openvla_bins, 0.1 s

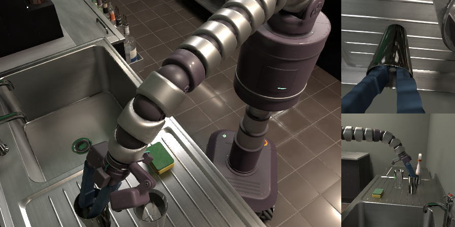R -196 249 784, -43 76 49, 70 62 -36, 19. Camera 878, 0 -65 -76

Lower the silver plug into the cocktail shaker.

128 128 128 128 128 128 21
